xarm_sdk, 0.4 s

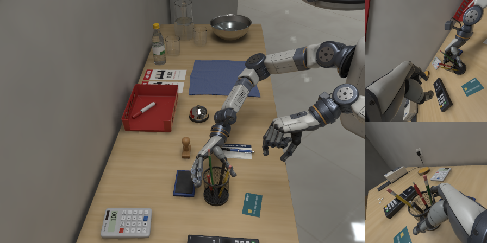R 529 -224 78, 32 80 -51, 94 -34 5, 96, tips 15 -12 123, 21 106 124, 4 106 125, -13 107 122, -28 104 102. L 453 -77 241, 47 5 -88, -59 77 -26, 19, tips 15 -23 125, 15 -70 126, 6 -44 74, -10 -40 66, -21 -39 60. Camera 1027 299 888, -46 -63 -63, -78 63 -5
right.set_servo_cartesian([528.9, -223.7, 78.1, 174.7, -58.9, 74.5])
right.set_gripper_position(850)
right.move_thumb(14.9, -11.9, 123.0)
right.move_index(21.1, 106.1, 124.1)
right.move_middle(4.1, 106.2, 125.3)
right.move_ring(-12.8, 107.0, 121.9)
right.move_little(-28.1, 104.2, 102.3)
left.set_servo_cartesian([452.9, -76.9, 241.4, -163.4, 22.8, -136.0])
left.set_gripper_position(164)
left.move_thumb(14.8, -23.2, 124.6)
left.move_index(15.3, -69.7, 125.8)
left.move_middle(6.4, -43.7, 73.9)
left.move_ring(-9.7, -40.2, 66.0)
left.move_little(-21.5, -38.7, 59.7)

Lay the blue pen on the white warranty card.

right.set_servo_cartesian([530.5, -221.0, 76.1, 174.6, -58.8, 74.5])
right.set_gripper_position(836)
right.move_thumb(14.9, -6.0, 124.0)
right.move_index(21.1, 102.1, 125.1)
right.move_middle(4.1, 101.7, 125.3)
right.move_ring(-12.8, 102.5, 121.9)
right.move_little(-28.1, 101.7, 103.8)
left.set_servo_cartesian([452.9, -76.9, 241.4, -163.4, 22.8, -136.1])
left.set_gripper_position(166)
left.move_thumb(15.0, -23.7, 124.6)
left.move_index(15.2, -69.9, 125.8)
left.move_middle(6.4, -43.7, 74.0)
left.move_ring(-9.7, -40.1, 66.0)
left.move_little(-21.0, -38.8, 59.1)
